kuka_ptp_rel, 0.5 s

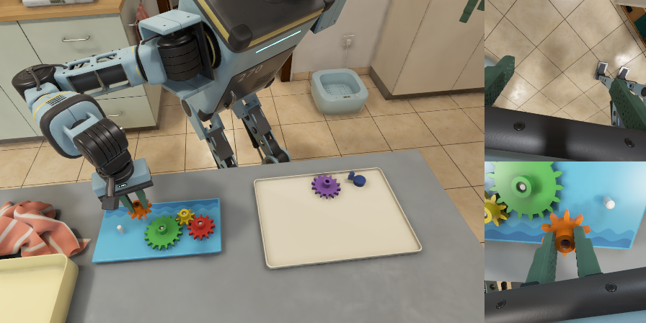R joints 130 120 -95 131 -91 95 -150, 243 -523 81, 2 2 -100, -33 -94 -2, 21. L joints 15 113 24 84 112 -99 4, 442 562 265, 0 0 -100, 0 -100 0, 110. Torso joints 353. Base. Camera 711 -571 673, -52 41 -75, 65 76 -3

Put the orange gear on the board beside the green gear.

R: PTP_REL {A1 -0.91, A2 -0.20, A3 -2.18, A4 -0.54, A5 -1.58, A6 -2.55, A7 -0.83}
R: GRIP(0.0)
L: PTP_REL {A1 0.06, A2 -0.02, A3 0.00, A4 0.03, A5 -0.01, A6 -0.03, A7 0.02}
